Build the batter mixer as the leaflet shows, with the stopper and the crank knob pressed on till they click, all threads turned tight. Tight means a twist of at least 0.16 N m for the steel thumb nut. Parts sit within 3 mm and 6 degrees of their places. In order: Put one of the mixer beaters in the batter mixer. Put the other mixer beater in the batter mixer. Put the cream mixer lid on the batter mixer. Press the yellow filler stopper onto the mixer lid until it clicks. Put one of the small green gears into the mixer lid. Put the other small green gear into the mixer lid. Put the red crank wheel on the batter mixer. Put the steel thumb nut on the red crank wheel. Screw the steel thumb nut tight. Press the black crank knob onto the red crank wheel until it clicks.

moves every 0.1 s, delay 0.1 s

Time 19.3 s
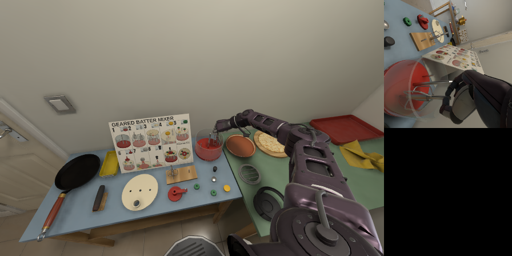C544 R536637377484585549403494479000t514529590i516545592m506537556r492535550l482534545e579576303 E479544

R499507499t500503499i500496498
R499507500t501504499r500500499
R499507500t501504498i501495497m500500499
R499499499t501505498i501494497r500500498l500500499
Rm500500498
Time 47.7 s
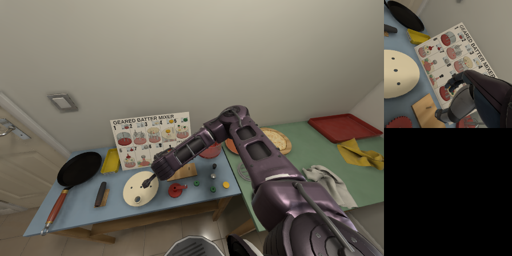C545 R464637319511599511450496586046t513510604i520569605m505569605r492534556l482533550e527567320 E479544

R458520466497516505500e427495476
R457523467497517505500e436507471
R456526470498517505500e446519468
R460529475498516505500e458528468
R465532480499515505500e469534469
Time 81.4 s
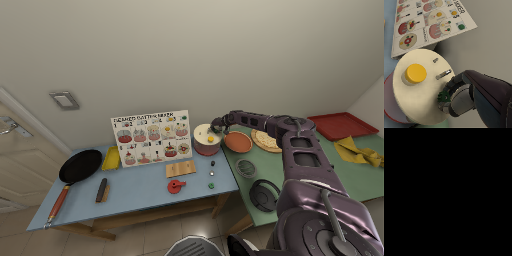C545 R536644385510598515423498564020t513524604i520556605m504556605r491536547l482536543e572572309 E479544

hold
R499499499
hold
R500499499
hold
hold
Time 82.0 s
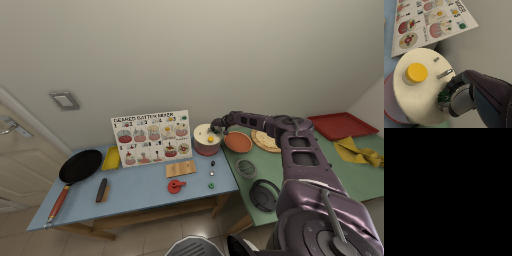C545 R536644385510598515423498564019t513524604i520556605m504556605r491536547l482536543e572571310 E479544

hold
Rt501512496i499494498m501494498
R499500499t500505499i500497499m500498499
Rt500499500i500501500m500501500
R499500498t500498500i500503500m499503500
Rt500496500i500505500m500505500
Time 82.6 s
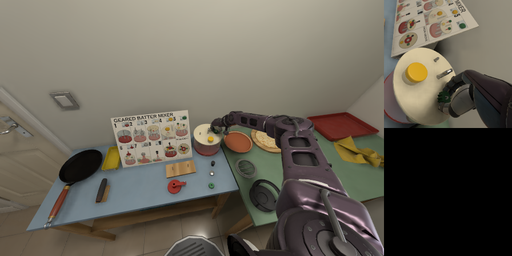C545 R536644385510598515424498564022t512522605i520557605m505557605r491536547l482536543e572571310 E479544

Rt500494500i500506500m500505500r500498502l500499503
Rt500494500i500506501r500498503
Rt501495500i500505501m501501500r500499505
R499493499i500504501l501499504
R499480499t500501500i500504500r500500502l501499503
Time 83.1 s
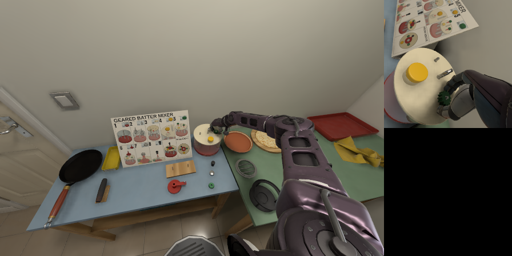C545 R536644385510598515423498564035t513516604i520563605m505562605r491534551l481534546e572571310 E479544

R499465496500499500500t500498500m500503500r500500502
R498452489500497500500i500500499l500500501
R496451477500494500500t500498500i500499500r500500502l500500501
R494462462500491499500
R492479450500489499500
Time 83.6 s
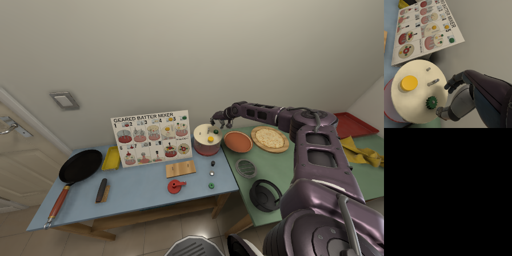C545 R535626379509598516420498560039t513514604i520565605m505565605r491534554l482534549e582560304 E479544

R490495443500489499500r500500501l500500501
R489509441500489500500
R489520441500488500500
R490526443500489500500l501499500
R490531445499489499500
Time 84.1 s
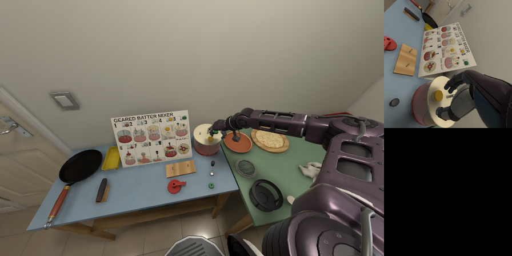C545 R530628352508598519410499544039t513514604i520565605m505565605r491534555l482533550e594560292 E479544

R491533448499490499500
R491537450500490500500
R491539452500490500500
R492542454500491500500
R492543459500492500500
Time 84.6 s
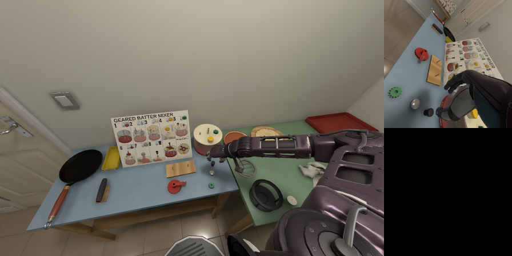C544 R527643330505598520404499529039t513514604i520565605m505565605r491534555l482533550e596565289 E479544

R494543466500492500500
R495538476500493499500
R497528486
R498517494500498500500
hold
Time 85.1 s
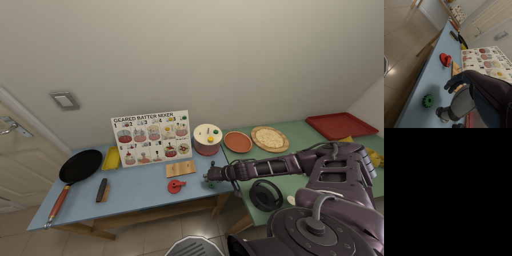C545 R524663315504598520402500518039t513514604i520565605m505565605r491534555l482533550e593576289 E479544

hold
hold
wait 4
R499500501
hold
hold
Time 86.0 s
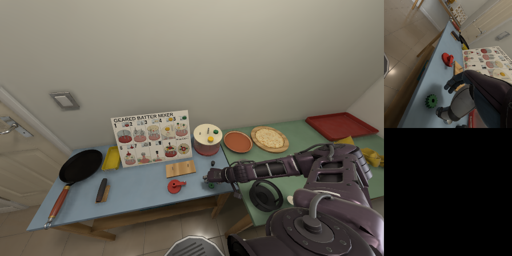C544 R524664315503598520402500517039t513514604i520565605m505565605r491534555l482533550e593577289 E479544

hold
R500509499
R499517498501500499500
R499521498
R499520499t500505500i500495500m500495500
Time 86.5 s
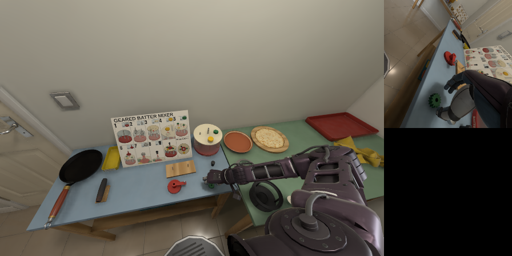C545 R524670315504598521402500517039t513514604i520565605m505565605r491534555l482533550e591581289 E479544

R499518500
R499514500t500505500i500495500m500495500
R499508499t500504500i500495500m500495500
Rt500504500i500495500m500495500
Rt500504500i500495500m500495500
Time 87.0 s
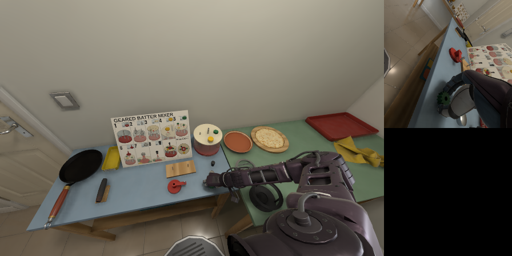C544 R524675315504598521402500517025t513520604i520558606m505557606r491534555l482533550e590585289 E479544

Rt500504500i500494500m500494500
Rt500499500i500494500m500499500
Rt500502499i500498499m500498499
Rt500509498i500497498m500496498r500500499
Rt501515496i499495498m500494497r500500498l500500498
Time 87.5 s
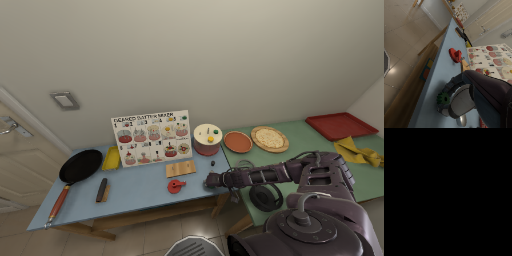C544 R524675315504598521402500517022t513520605i520555606m505555606r491534555l482533550e590585289 E479544

Rt501517495i499493498m500493497
R500494500t501516496i499492498m500492497r500500498l501500498
R500481501t501515496r500500498l501500498
R498466506500501500500t501512497i499493498m499493497r500500498
R496454514500503500500t500510498i499495499m499494498r500500498l500500498e505467509
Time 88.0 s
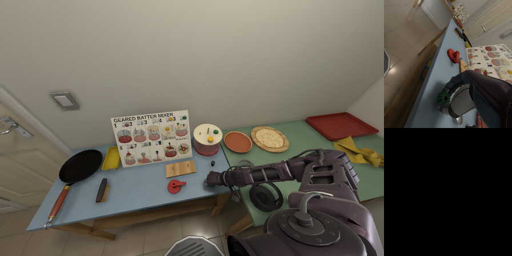C545 R524671315504598521402500517020t513522604i520554605m506554605r492534552l483533547e590583289 E479544

R494451525499505500500t501511498r500500498l500500498
R492453535499506500500t501513497i499494499r500500498
R490459542499506500500t501515496i499493498m500493497r500500498l500501498
R489465548500507500500t500510497i499494498m500494498r500501498
R488469552500507500500
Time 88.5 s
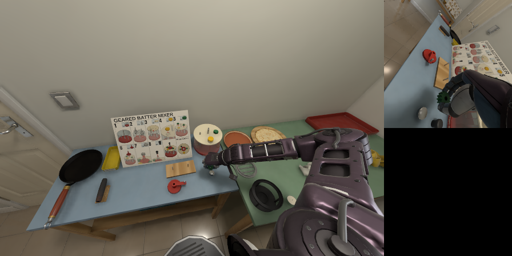C545 R520647333506598520404500527020t513522605i520554605m505554605r492534549l482533544e589566297 E479544

R488473553500507500500m500495498r500501499l500501499
R488476554500508500500t501511497i499495499r500501499
R487479556500508500500t501513497m500494498
R487482556500508500500t501514496i499494498l500501500
R487486557500508500500t501516496i499493498m500493498r500501499
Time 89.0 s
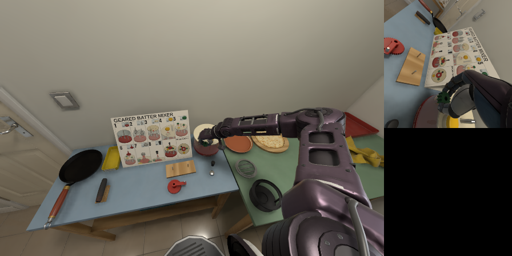C545 R515636361508598518408500539020t513522604i520554605m505554605r492535548l482535543e577560308 E479544

R488491554500508500500t501515496m500493497e465503520
R490498547500508500500m500492497e465509518
R493504534501507500500i499492498e473512512
R496510517e484513506
R499511505501502500500e492510503
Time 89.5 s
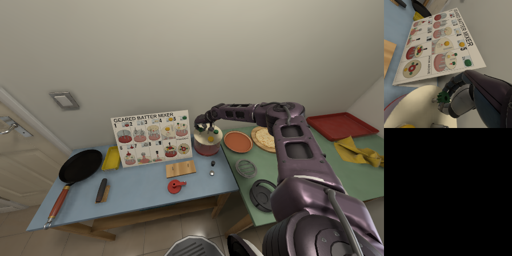C545 R511636381510598517413500549019t513523604i520554606m505554605r492536547l482535543e563563315 E479544

R500507499t501512497i499494498m500494498e497504501
Rt500510497i499495498m500495498
hold
hold
hold
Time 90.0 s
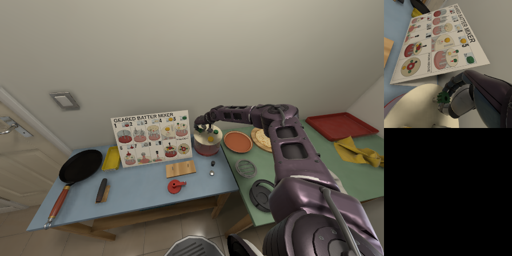C545 R511638382510598517413500550020t513522604i520554605m505554605r492536547l482535543e562564316 E479544

hold
hold
hold
R500498498
hold
R499499498
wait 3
R499501498501500501500
R499503497502500502500t502511498
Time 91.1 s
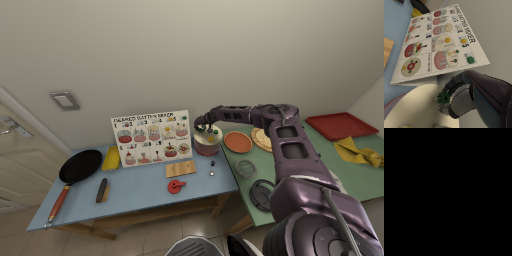C545 R511638381510598517413500550020t513522604i520554605m505554605r492536547l482535543e562564315 E479544

R499505497
R499505498
R499505499
R499505499
R499505498
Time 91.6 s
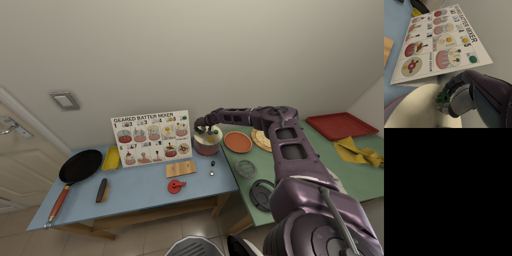C545 R511640381508598519413498550020t514522605i520554605m505554605r492536547l482535543e562566315 E479544

R499505498
R499505499
R499505499
R500505499t500511497
R500505498
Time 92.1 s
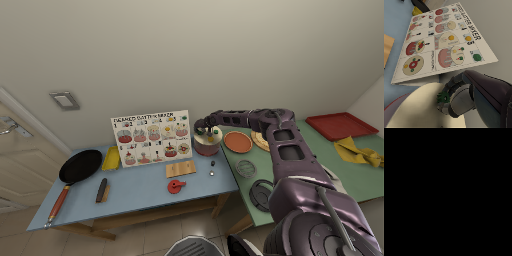C545 R510643381508598519413498550020t514522605i520554605m505554605r492536547l482535543e561568315 E479544

R500504498
hold
R499499499
Rt500512497i499494499m500494498
hold
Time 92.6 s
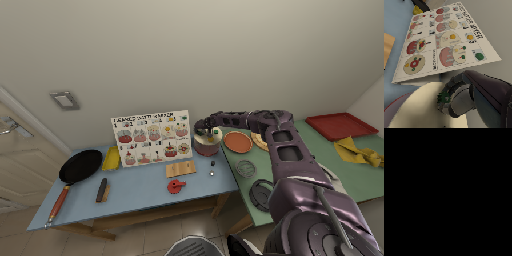C545 R511644381508598519413498550020t513522604i520554605m505554605r492536547l482535543e561569315 E479544

hold
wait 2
R500500498t501509498i499496499m500495498
Rt500502500i500499500m500499500
Rt500499500i500501500m500501500
Rt500497500i500503500m500503500
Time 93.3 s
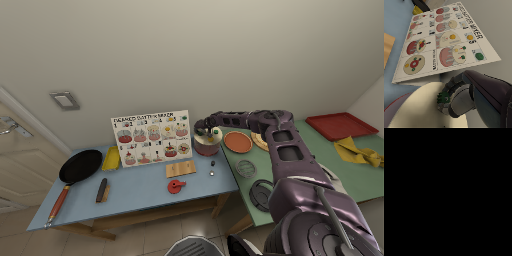C545 R511644381508598519413498550021t513521605i520555606m505555606r492536547l482535543e561569315 E479544

Rt500495500i500507500m500507500
Rt500494500i500508500r500499501l500500502
R499500499t500498500i500508500r500498505l500498504
Rr500499504l501497504
R499494499i500504500m500500499r500499502l501499504
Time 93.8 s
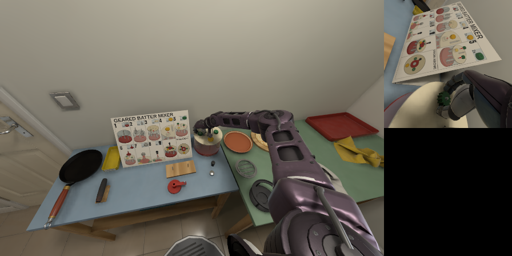C545 R511644381508598519413498550034t513516605i520563605m505562606r492535551l482533547e561569315 E479544

R499484499i500502500r500499504l501500503
R496476494501501500500t500498500i500501500m500502500r500499504
R492475484501503499500i500499500m500502500
R486481473501504499500e511478497
R481490464501505499500e511491496
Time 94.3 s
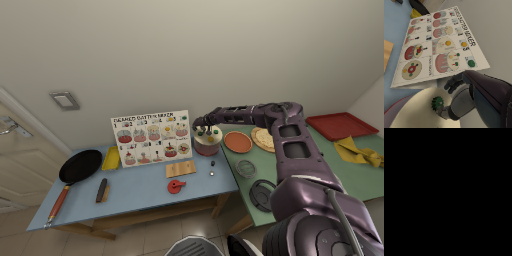C545 R508635376510598520415498553037t513515605i520564605m505564605r492534555l482533550e564560315 E479544

R477497458501506499500e512505494
R475502455501507498500e507511496
R473505453502507498500
R472508451502507498500
R473510452502507499500
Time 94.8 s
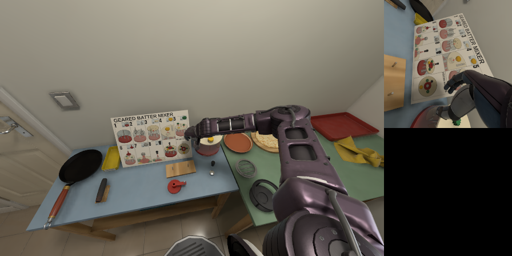C545 R497636356514597521421499561037t513515605i520564605m505564605r492534555l483533550e567563313 E479544

R473514452501507499500
R474516452501506499500
R474518453501506498500e469521506
R474520454501506498500e463520506
R474523455501506498500e460525503
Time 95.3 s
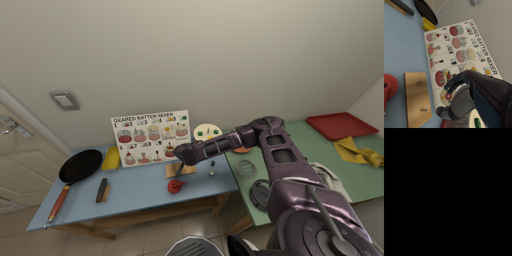C545 R483645331519596521429499570037t513515605i520564605m505564605r492534555l483533550e553577316 E479544

R476526457501506498500e460531498
R479529462501505498500e453517500
R484529470501505498500e445496505
R490523482e459492504
R496515492501502499500e479500500
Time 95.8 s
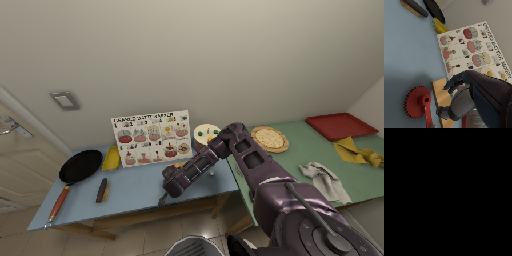C545 R474658315524595521435499576037t513515605i520564605m505564605r492534555l483533550e531583317 E479544

R499508496
hold
R500500499
hold
hold
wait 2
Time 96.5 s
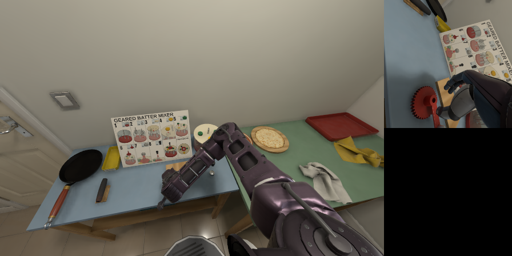C545 R474660314524595521436500576037t513515605i520564605m505564605r492534555l483533550e529583317 E479544

R499500500
hold
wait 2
R500513499
R501524499t500506500i500495500m500495500
R501528499
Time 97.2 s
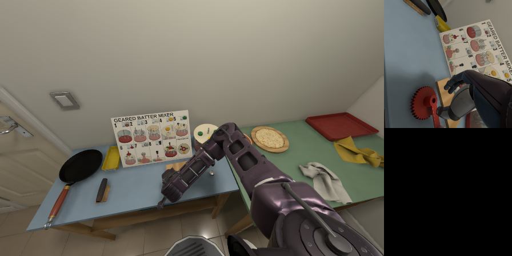C545 R474663314524595521436500577037t513515605i520564605m505564605r492534555l483533550e529586316 E479544

R500524499i500495500m500495500
R499514499500500500500t500504500i500495500m500495500
R499505499t500504500i500495500m500495500
Rt500504500i500495500m500495500
Rt500499500i500495500m500495500
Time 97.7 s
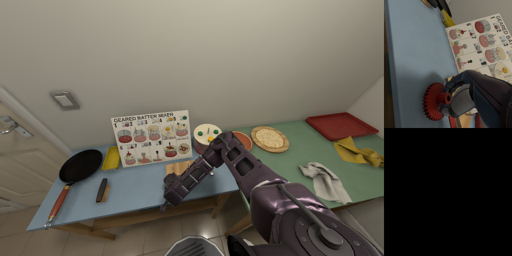C545 R474671314525595521436500577021t513522605i520555605m505555605r492534555l483533550e529591314 E479544

Rt500502500i500499500m500499500
Rt501509498i499497499m500497499
Rt502517495i499495498m500495497r500500498l500500498
Rt502520493i499492497m499492496
Rt501518494r500500497l500500498
R499493500i498490497m500491496l500500498e498493503
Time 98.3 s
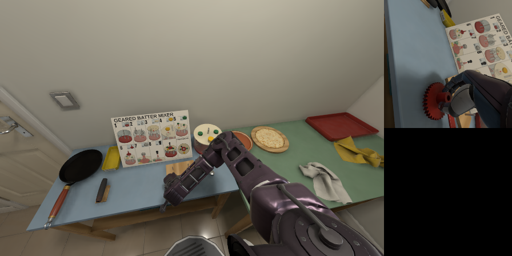C545 R475671314524595521436500577018t513524604i520554605m505554605r492534553l482533548e529591314 E479544

R500482500500499500500r500500498e501486506
R503468504500497500500r500500498l500500498e509475511
R509457512500494500500e521465514
R515454521500491500500r500500498l500501498e532457514
R520455528500488500500e539454510
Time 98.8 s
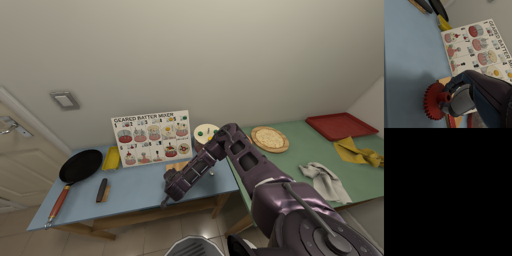C545 R477658318523595522431500573017t513524604i520554605m506554605r492533550l482533545e536577319 E479544

R524459532499487500500e549459503
R526463535499487500500r499501499l500501499e555466496
R528465538500487501500e554471490
R528468539500487501500e548473487
R529470540500487500500e543475485
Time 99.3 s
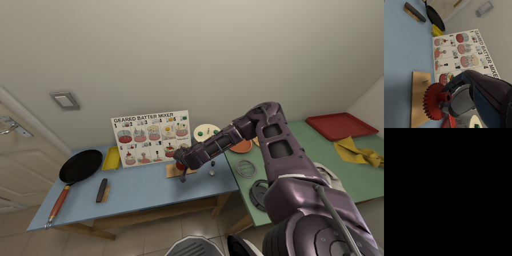C545 R489639335517595526417499556017t513524604i520554605m506554605r491534548l482535544e561560316 E479544

R529472540500486500500r500501499l500500499
R530474541500486500500e529485485
R529478540499486500500e521488488
R528480538499487500500e512485492
R525482536500488501500e505488496
